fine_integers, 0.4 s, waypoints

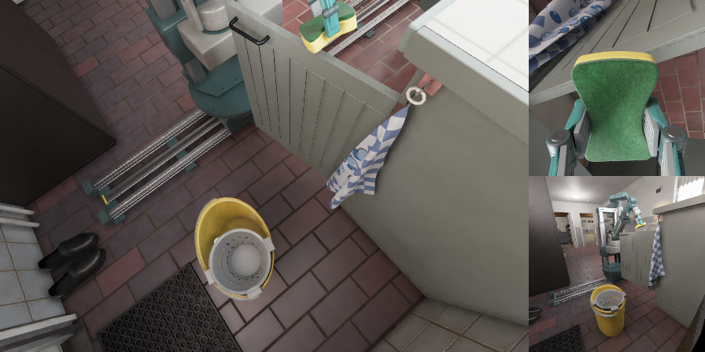R 535 20 822, 32 16 -93, -92 31 -26, 43. Base. Camera 826 -311 1173, -32 12 -94, 61 79 -10
53474,1989,82226,-16631,22294,-894,4325,0,0,0

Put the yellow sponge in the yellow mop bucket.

50675,-8709,78766,-15563,22226,-430,4157,-2,2,0
